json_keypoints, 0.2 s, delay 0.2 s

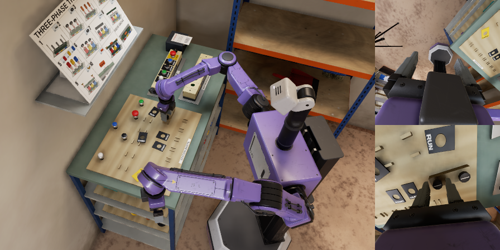R 455 -424 57, 0 0 -100, -60 -80 0, 40. L 564 160 320, 0 0 -100, 0 -100 0, 94. Base. Camera 568 611 1397, -13 -58 -81, -98 18 3
{"right": {"points": [455.0, -423.9, 177.5, 473.0, -399.4, 57.5, 437.2, -447.6, 57.4]}, "left": {"points": [564.1, 160.3, 439.9, 564.2, 103.3, 319.9, 564.1, 217.3, 320.0]}, "base": [0.0, 0.0, 0.000]}

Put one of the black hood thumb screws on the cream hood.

{"right": {"points": [454.6, -423.7, 169.8, 472.9, -399.3, 49.9, 437.0, -447.5, 49.7]}, "left": {"points": [564.2, 160.2, 439.9, 564.2, 103.2, 319.9, 564.2, 217.2, 320.0]}}
